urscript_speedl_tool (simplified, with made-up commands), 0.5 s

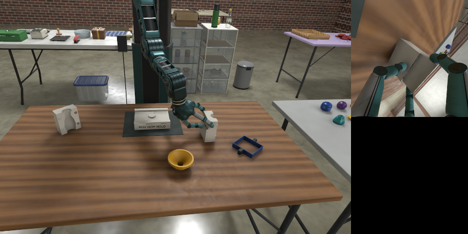R 147 547 818, 75 64 12, 64 -76 11, 73, tips 0 -17 153, 51 29 153, -50 29 154. Base. Camera 623, 2 54 84, 100 -5 0

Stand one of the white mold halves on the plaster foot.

speedl(in_tool([-0.001, 0.025, -0.020, 0.00, 0.00, 0.00]), a=5)
rq_move(160)
set_thumb([0.000, 0.000, 0.000])
set_index([0.000, 0.000, 0.000])
set_middle([0.000, 0.000, 0.000])
set_base([0.000, 0.000, 0.000])
